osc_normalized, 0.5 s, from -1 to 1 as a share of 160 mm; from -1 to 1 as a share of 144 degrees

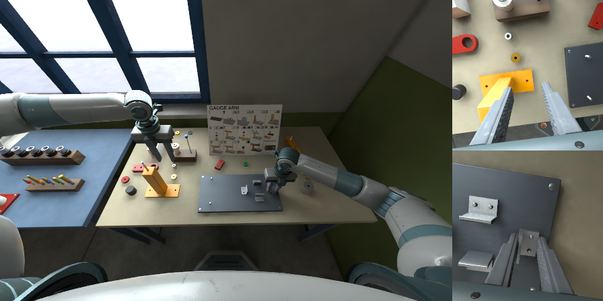R 471 -234 23, 0 0 -100, 2 -100 0, 30. L 520 257 221, 0 0 -100, 2 -100 0, 46. Base. Head 0 50. Camera 133 0 736, 64 0 -77, 0 -100 0

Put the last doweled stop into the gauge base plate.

[0.000, 0.000, 0.000, -0.001, 0.001, -0.001, 0.29, 0.000, 0.000, 0.000, 0.000, 0.000, 0.000, -0.34, 0.000, 0.000, 0.000, 0.000, 0.000]
